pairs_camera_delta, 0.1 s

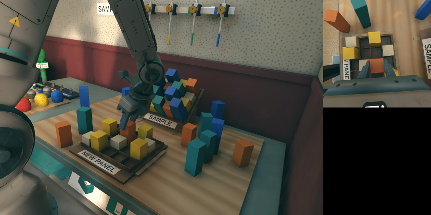R -117 56 670, -38 74 56, 56 -30 78, 37. Base. Camera 408, 7 -92 -38

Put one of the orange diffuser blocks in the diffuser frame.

position x=-1 y=+2 z=+1 rotation rx=-0.1 ry=+0.0 rz=-0.1 grip=-15 | base forward=+0 left=+0 turn_left=+0.0
